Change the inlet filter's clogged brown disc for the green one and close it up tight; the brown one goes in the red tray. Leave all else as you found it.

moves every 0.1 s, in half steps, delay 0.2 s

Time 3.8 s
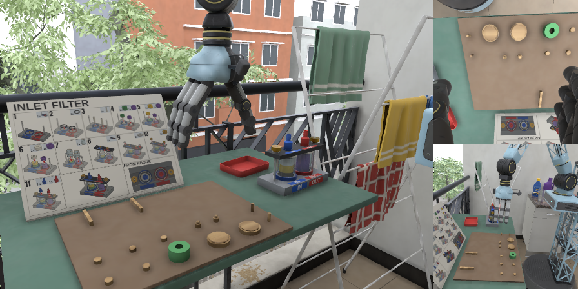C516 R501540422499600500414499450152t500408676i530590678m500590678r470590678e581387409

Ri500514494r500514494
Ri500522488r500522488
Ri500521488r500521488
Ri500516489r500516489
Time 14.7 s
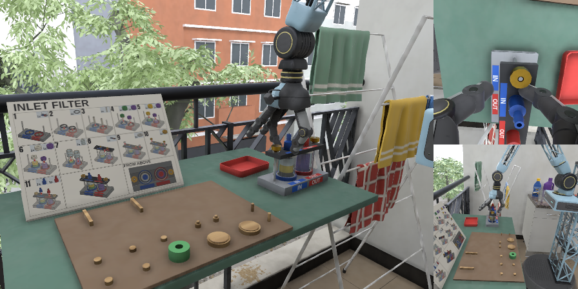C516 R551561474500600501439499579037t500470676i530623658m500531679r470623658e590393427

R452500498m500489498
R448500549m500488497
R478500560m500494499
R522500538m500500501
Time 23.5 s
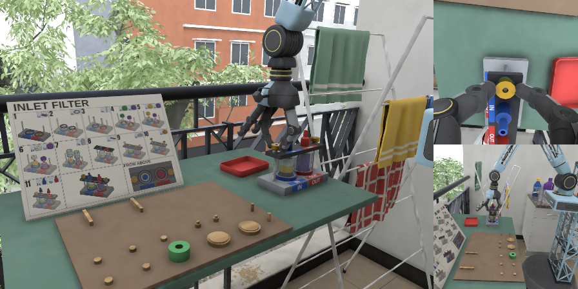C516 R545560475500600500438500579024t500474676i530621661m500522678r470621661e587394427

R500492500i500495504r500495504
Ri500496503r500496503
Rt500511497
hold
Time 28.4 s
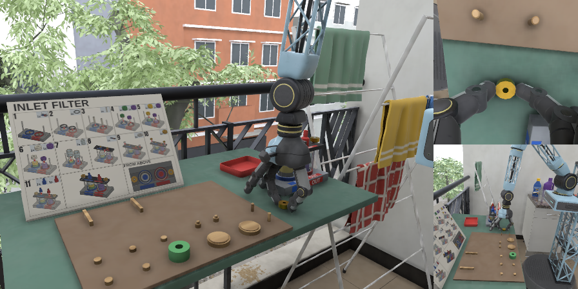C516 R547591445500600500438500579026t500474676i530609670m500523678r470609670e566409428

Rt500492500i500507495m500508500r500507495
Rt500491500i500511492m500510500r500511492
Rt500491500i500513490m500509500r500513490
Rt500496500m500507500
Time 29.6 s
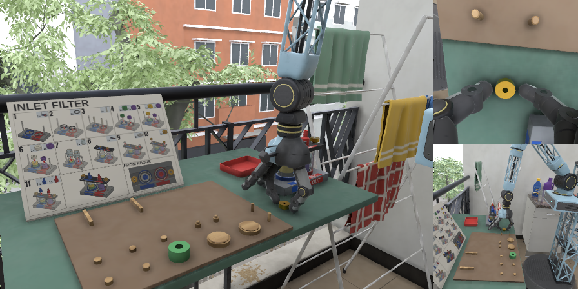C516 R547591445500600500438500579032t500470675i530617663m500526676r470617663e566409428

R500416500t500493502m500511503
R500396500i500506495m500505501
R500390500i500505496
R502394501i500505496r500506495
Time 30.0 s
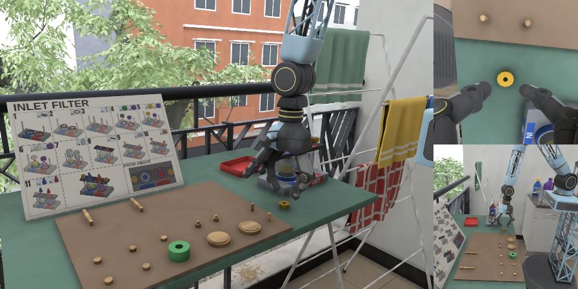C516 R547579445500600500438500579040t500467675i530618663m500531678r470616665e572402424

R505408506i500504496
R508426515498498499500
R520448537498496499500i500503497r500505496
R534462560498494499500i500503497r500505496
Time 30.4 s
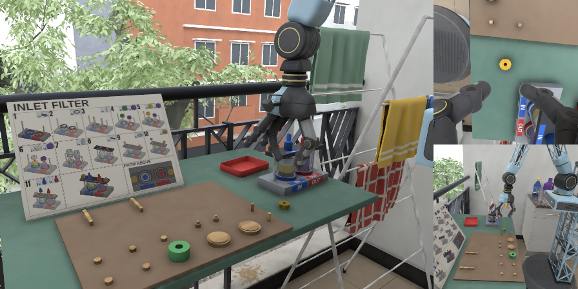C516 R547559445500600500438500579042t500466676i530622659m500532678r470618663e585387412

R547468579500494500500r500505496
R553468589500494500500r500504496
R551470586501494498500r500503497
R547476581501492498500i500503497
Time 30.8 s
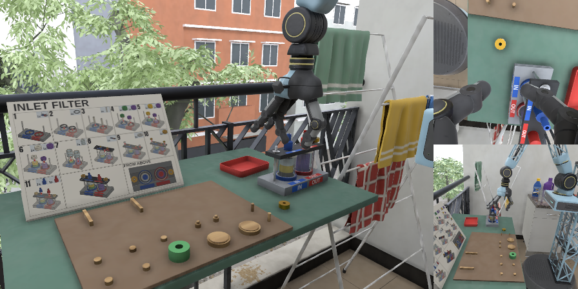C516 R555551458499600500435500576042t500466676i530621661m500532678r470622659e595383414

R546486583500492500500
R553494589500492500500
R557500596500492500500i500503497
R557502596500492500500
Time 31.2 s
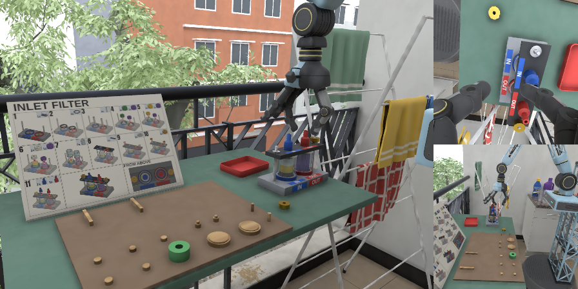C516 R564547475500600500431500573042t500466676i530619662m500532678r470624657e603383419

R553500593500494500500i500503497
R551502586501494498500i500507494
R542512569502494499500i500507494
R529526549
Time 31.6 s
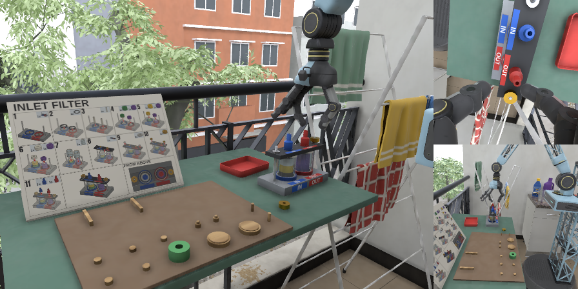C516 R576547494500600499427500569042t500466676i530618663m500532678r470624657e609387430

R517534528502498501500
R505536512
R502524501
R501510498
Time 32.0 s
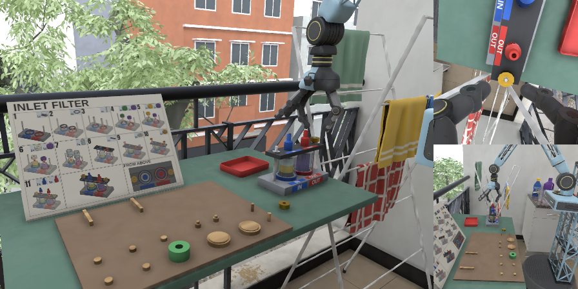C516 R581552503500600499426500567042t500466676i530624657m500532678r470624657e611392438

hold
hold
hold
hold
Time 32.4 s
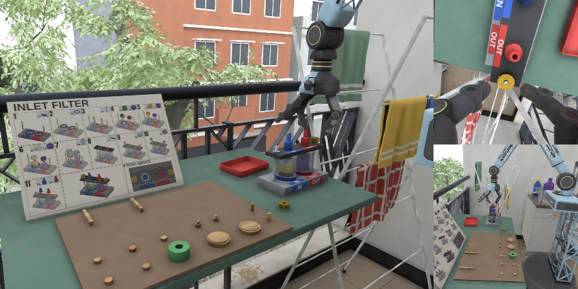C516 R581554503500600500426500567042t500466676i530625657m500532678r470624657e611393440

R501498498
hold
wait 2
R506510508t500502500m500498500
R514518517t500501500m500499500
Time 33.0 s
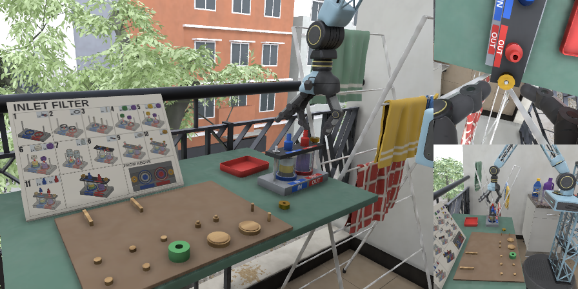C516 R581554503500600500426500567042t500466676i530625657m500532678r470624657e611393439

R518524522t500504499i500499501m500494499r500498502
R517524520t500502500i500500499m500499500r500501500
R509524511m500498500
R506522502t500506499i500498501m500492498r500497502
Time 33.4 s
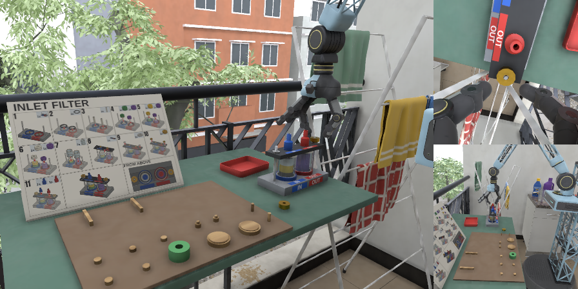C516 R584558506500600500426500567038t500468676i530624657m500529678r470624658e611395442

R517514486t500501500i500503497m500499500r500499500
R528506471t500505499i500503497m500492498r500499501
R508500467t500499500i500508493m500504501r500503497
R474500469i500505496m500503501
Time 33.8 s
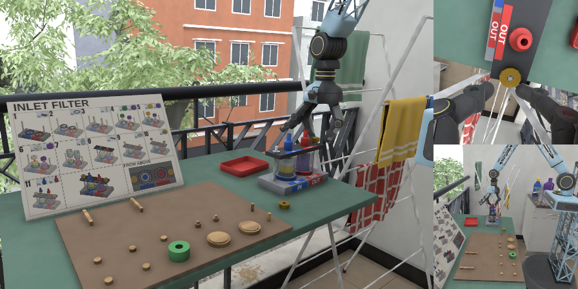C516 R586561506500600500426500567030t500471675i530619662m500525677r470619662e612397445

R461500457498498499500r500505496
R461500449i500502498r500503497
R453500490m500490499
R440500540m500489498r500505496
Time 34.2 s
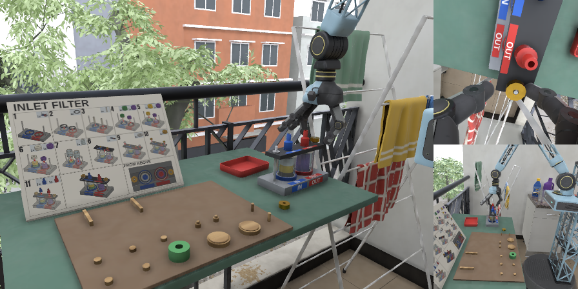C516 R583561499500600500426500567043t500471675i530624658m500537680r470620661e610395442

R467502555m500495499r500503497
R513500539m500499500
R537498544t500504500m500501500r500505496
R533500550t500507499r500503497
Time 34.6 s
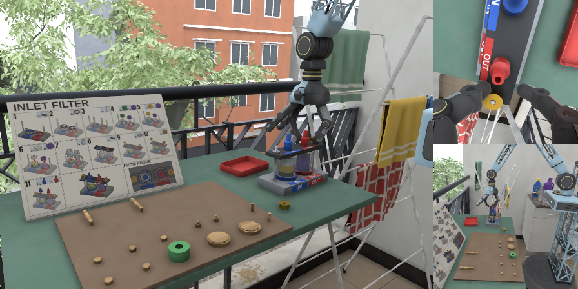C516 R575561503501600499426501567038t500465676i530625657m500527678r470620661e605398444

R543500511t500509499r500506494
R558498459t500510498
R533496445t500505499r500505496
R487498461t500501500
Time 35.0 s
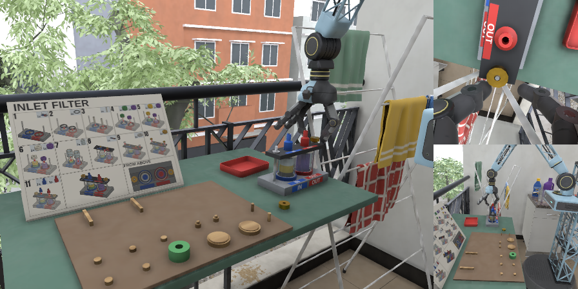C516 R582562509500600499425501567037t500467676i530625657m500528678r470619662e610399447

R462502459t500498500
R464500452m500493498r500504496
R455498491m500490498
R440500538m500488498r500503497
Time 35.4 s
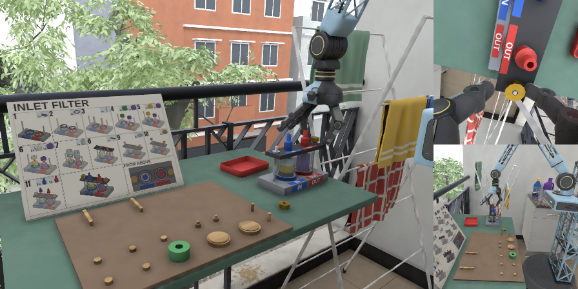C516 R582561499500600500426500567042t500471676i530625657m500536679r470622659e610395442

R467504555m500494499r500504496
R513500539m500500501r500503497
R537496543t500504500m500502501r500503497
R533500550t500507499
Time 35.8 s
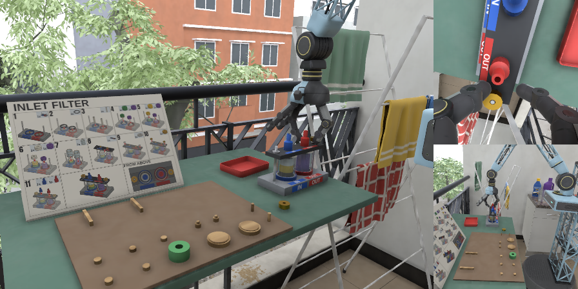C516 R575561503501600499426501567037t500465676i530625657m500525677r470622660e605398444

R543502511t500510499m500502500r500503497
R558498461t500510498
R533496445t500506499
R487498459t500500499r500503497
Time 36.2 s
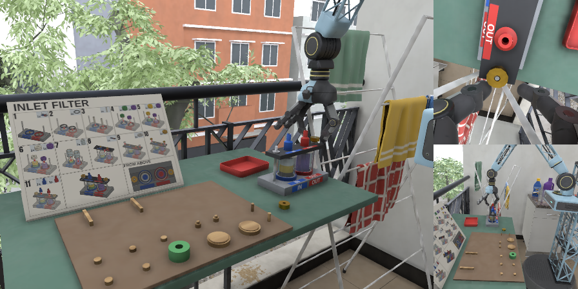C516 R582561509500600499425501567037t500467677i530625657m500527678r470621661e610399446

R462502459t500498500m500496499
R466502452m500492498r500503497
R457498491m500489498r500503497
R442500541m500488497r500506494
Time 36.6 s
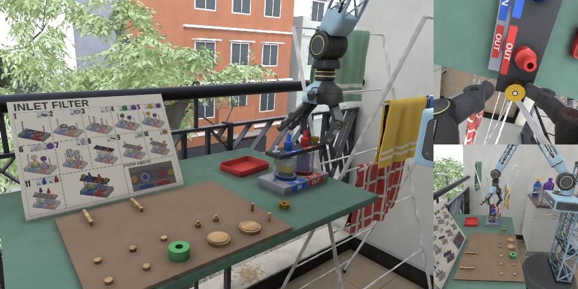C516 R582561499500600500426500567042t500471675i530625657m500536680r470619662e610395442

R464502556m500494499
R513502539m500501500
R537498543m500503501
R532500553t500507499
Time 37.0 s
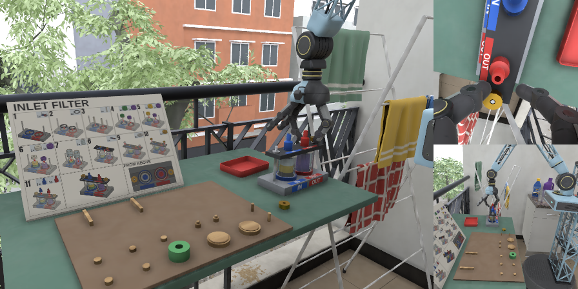C516 R575561503501600499426501567037t500465676i530625657m500525677r470618662e606398444

R525500526t500509499
R531498488t500511498
R526498476t500509498
R514498489t500502499
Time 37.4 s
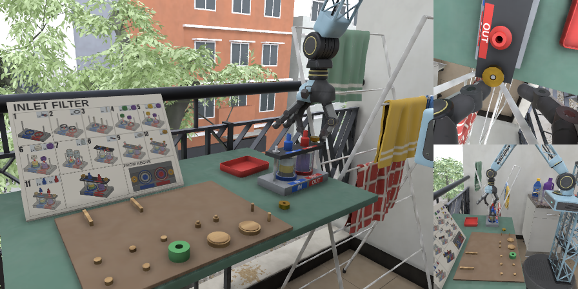C516 R582561510500600499425501567036t500468676i530625657m500527678r470619662e610399447

Rt500498500
R500500500
hold
R509502492
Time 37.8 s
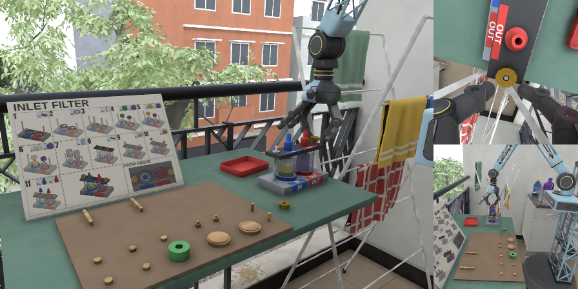C516 R584561507500600500425500567032t500472675i530625657m500527678r470619662e612398445

R526502476
R521500467
R490498470
R464500466
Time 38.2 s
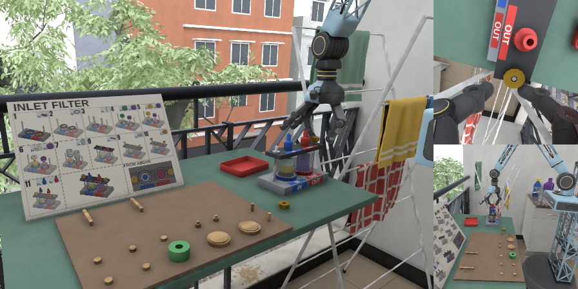C516 R588561505500600500425500567034t500471675i530625657m500528678r470619662e612397445

R463500451m500495499
R460500467m500490498
R444500519m500487498
R449502551m500489498
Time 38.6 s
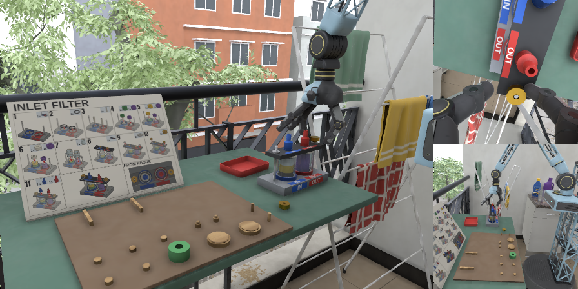C516 R582561498500600500426500567043t500471675i530625657m500536680r470619662e610395442

R492502548m500498500
R529498536t500501500m500502500
R536498553
R538500534t500508499
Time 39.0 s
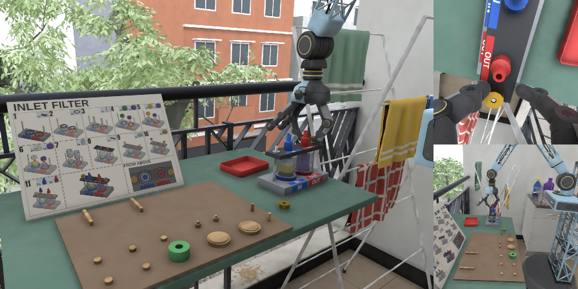C516 R576561504501600499426501567037t500464677i530625657m500525678r470619662e606398444

R555498483t500510498
R550496446t500508498m500501500
R508496452t500502499
R469502464t500499500
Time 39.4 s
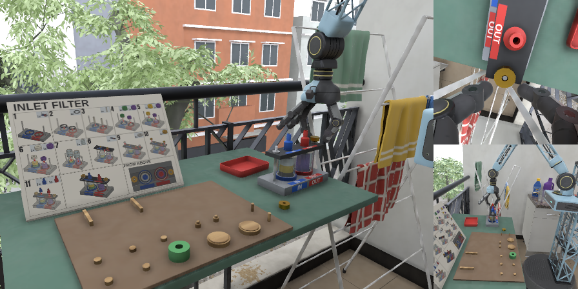C516 R586561506500600500425500567034t500470676i530625657m500527678r470619662e611398446

R463504451t500498501m500495499
R462500468m500491499
R444498519m500488498
R448500553m500490498
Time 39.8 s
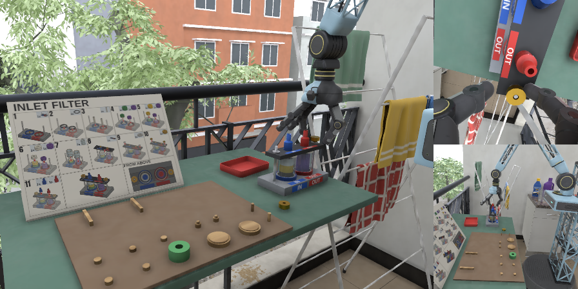C516 R582561499500600500426500567042t500471675i530625657m500536679r470619662e610395441

R492502546m500498500
R531498536m500502500
R537500551t500505499
R538502534t500508498
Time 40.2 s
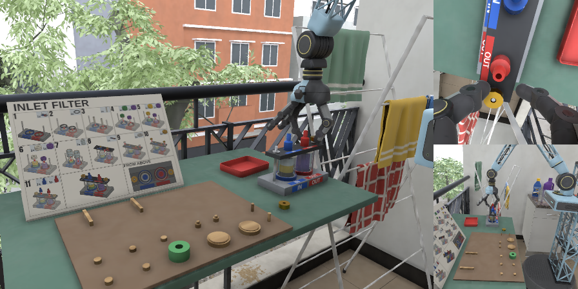C516 R576561504501600499426501567037t500465677i530625657m500525678r470619662e606398444

R555500483t500510498
R549496448t500509498
R508496452t500502499
R469500464t500499500
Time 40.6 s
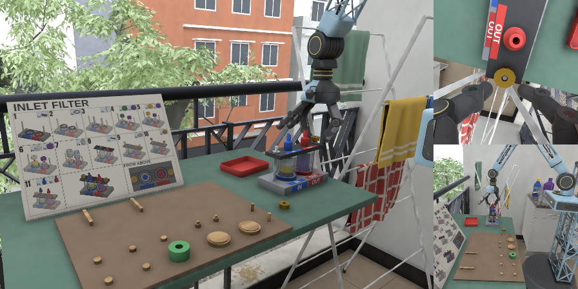C516 R586561506500600500425500567034t500470676i530625657m500528678r470619662e611398446

R463502449
R464500468m500491499
R446500519m500489498
R448502553m500490498
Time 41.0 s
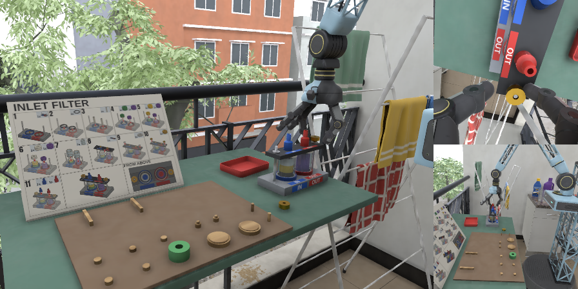C516 R582560498500600500426500567041t500471675i530625657m500535679r470619662e610394441

R491502545m500498500
R531498536t500501500m500502500
R536498553m500503501
R538502534t500508499
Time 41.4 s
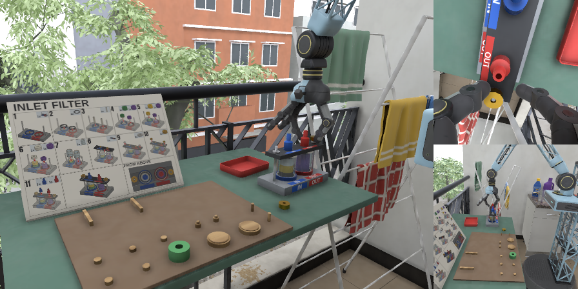C516 R576560504501600499426501567037t500465677i530625657m500525678r470619662e606398444

R553500483t500510498
R550498446t500509498
R510496453t500502500
R471500464t500499500
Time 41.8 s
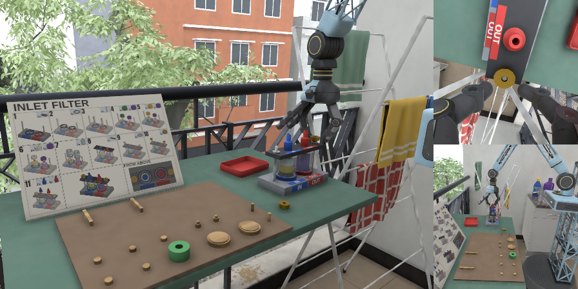C516 R586561506500600500425500567034t500470676i530625657m500528678r470619662e611398446

R464502452m500494499
R473500458m500491498
R471500493m500489497
R469500520m500489497
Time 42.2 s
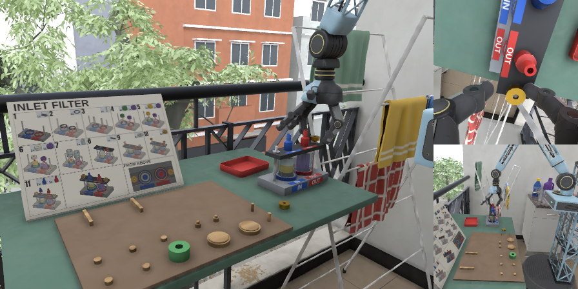C516 R582560499500600500426500567042t500471676i530625657m500536680r470619662e610394441

R480500519m500495499
Rm500501500
Rm500503501
hold
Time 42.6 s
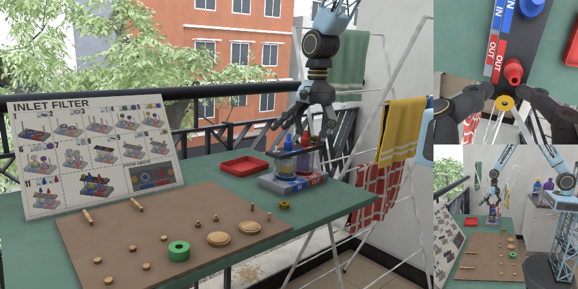C516 R577560500500600500425500567031t500470676i530625657m500524677r470619662e607396441

R498500501
R483500514
R472500529
R492502533
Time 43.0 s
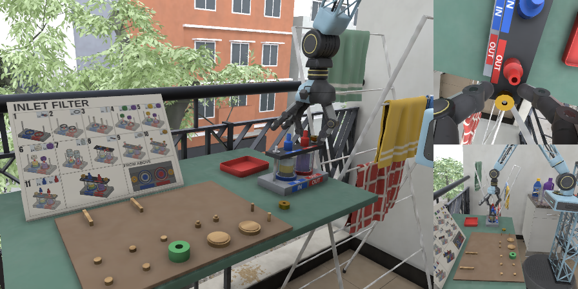C516 R577560500500600500425500567034t500470676i530625657m500527678r470619662e607396442

R527500529
R539500543
R537502551t500507499
R545502511t500510498
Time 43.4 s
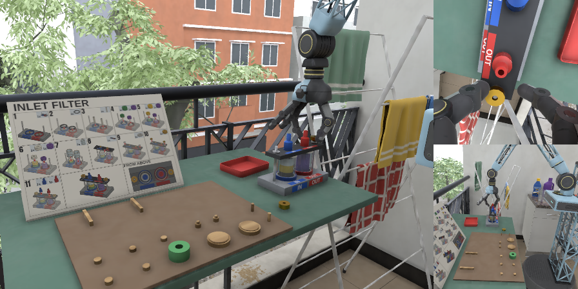C516 R577560505500600499426501567040t500464677i530625657m500527678r470619662e607398444

R558498461t500510498
R531496445t500505499
R487498459t500500501
R462502459t500498501
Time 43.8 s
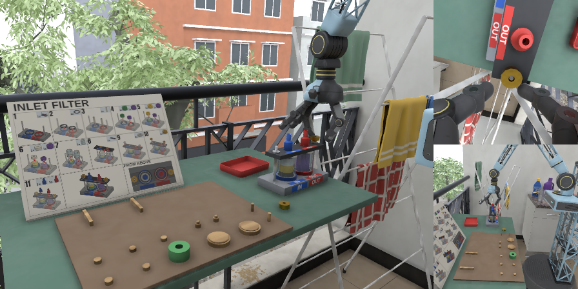C516 R587560504500600500426500567033t500471675i530625657m500528678r470619662e612397445

R464502452m500493499
R455498491t500499500m500490498
R442500541m500489498
R467502555m500495499
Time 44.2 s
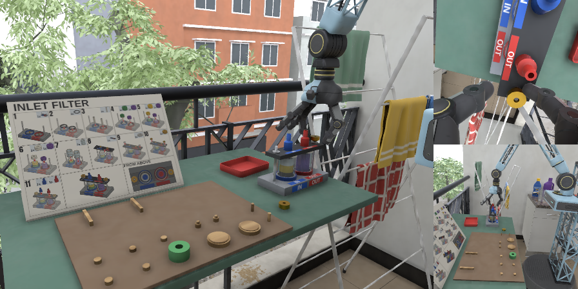C516 R581560497500600500426500567040t500470676i530625657m500533679r470619662e610394441

R513502539m500500501
R537498543m500502500
R535500550t500507498m500502500
R545500511t500509498
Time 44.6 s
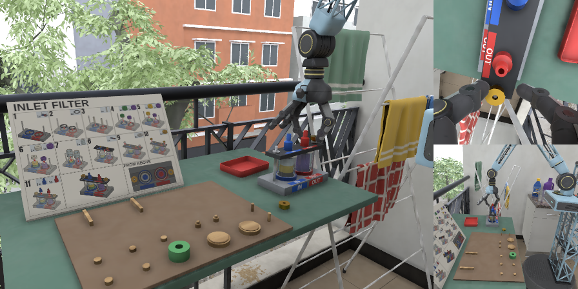C516 R578560505500600499426501567040t500464677i530625657m500526678r470619662e607398444

R558498459t500510498
R532498443t500504499
R487498461t500500501
R462502459t500498501
